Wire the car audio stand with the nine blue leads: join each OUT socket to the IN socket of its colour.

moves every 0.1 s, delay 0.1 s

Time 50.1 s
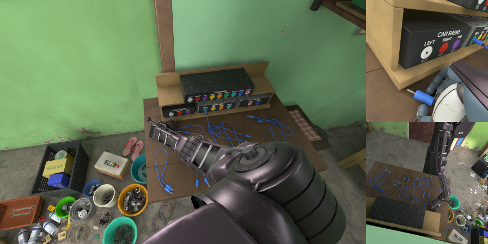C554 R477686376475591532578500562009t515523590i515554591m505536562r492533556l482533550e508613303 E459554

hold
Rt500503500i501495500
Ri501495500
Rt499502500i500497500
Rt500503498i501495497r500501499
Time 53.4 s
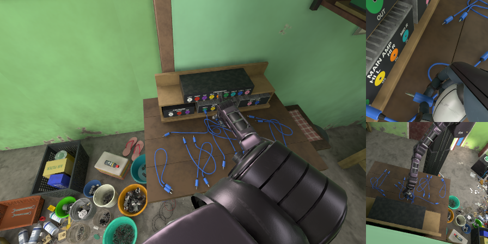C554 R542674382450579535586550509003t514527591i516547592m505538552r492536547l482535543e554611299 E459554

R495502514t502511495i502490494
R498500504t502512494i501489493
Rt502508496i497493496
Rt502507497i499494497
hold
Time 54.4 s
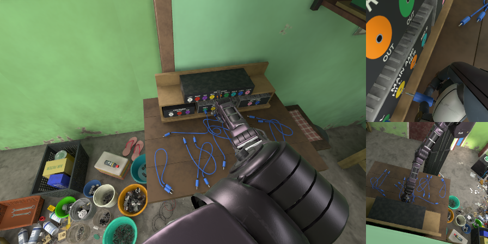C554 R542677392450577540586550512002t515528590i516547592m505538552r492536547l482535543e546608308 E459554

R499498502
R499497500
R499497500
R499497500
R499497501
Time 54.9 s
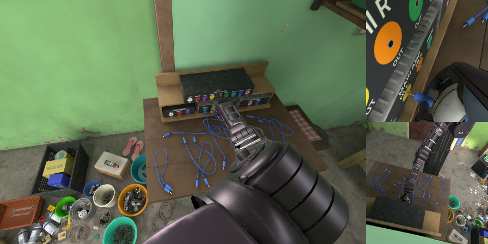C554 R541677393449576540586550513002t515528590i516547592m505538552r492536547l482535543e546607308 E459554

R499499502
Ri501492496
Rt501509497i501491495
Rt501510496i501490494
Rt502511495i502489493
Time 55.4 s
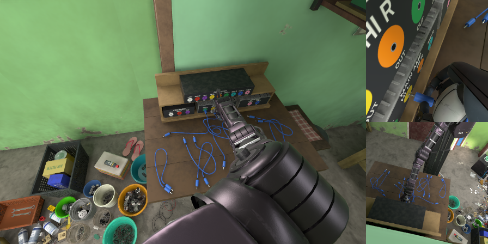C554 R542677394449576540586550513002t514528590i516547592m505538552r492536547l482535543e545607309 E459554

Rt502512494i502488492
R498498501503504500500t503519489i504482487m500500501r500500501
R497497502507510500500t504524484i505478482
R495496505508511501500i506478482
R495496509505507500500t505524484
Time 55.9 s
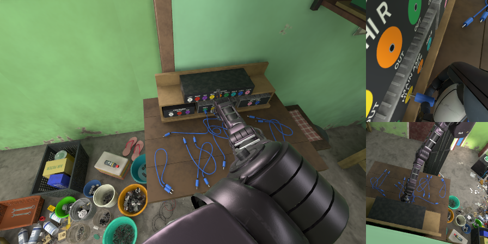C554 R541676394453574548586550508001t513529590i516547592m505538553r492536547l482535543e544609307 E459554

R495496513i506477481m500500499
R495496513t506524483r500500499
R495496513
hold
R497498506
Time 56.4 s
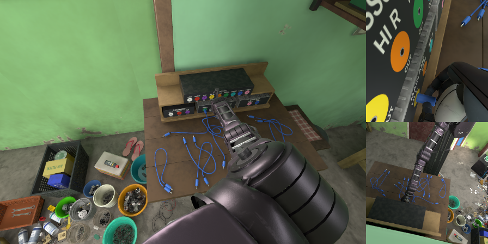C554 R540676398455573551587549505000t511530590i515547592m505538552r492536547l482535543e541607312 E459554

R499498500
R500498497
hold
hold
hold
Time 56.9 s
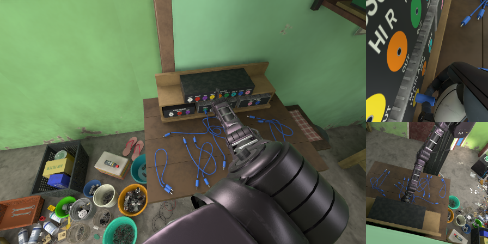C554 R541676396455573552587549506000t512529590i515547592m505538552r492536547l482535543e543608308 E459554

Rt506522485i505478483m500500501r499500501
Rt504512493i502489492m500499504r500499503l501499503
Rt503499499i500503498m500498507r500498507l501498505
Rt502494501i499508499m500499506r500499505l501498506
R499499500t501493501i498508499m500500505r500499503
Ri498507500m500501504r500500503l500499502
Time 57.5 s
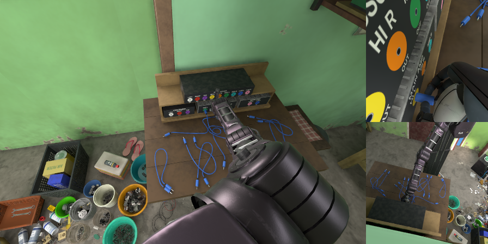C554 R541676397455572552587549506006t514526590i515553591m505536559r492534553l482533548e543608308 E459554

Rt500498500i499502501m500500502r500500503l500500501
Rm500500502r500500504l500500501
Rm500500502
Ri500499500m500501503r500500503
hold
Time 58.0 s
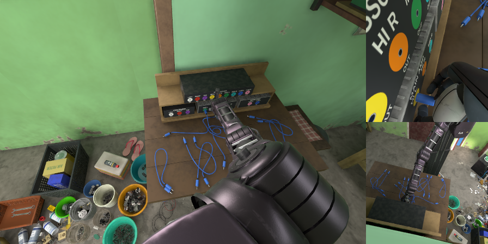C554 R541675397455572552587549506011t514523591i514556592m505536562r492533557l482533550e543608309 E459554

Rr499500501
R503496494500499500500
R507487486500498500500
R510480476500493500500r500500499e538506472
R508479467500486499500m500500499e546501467
R498483467500477497500r501500498
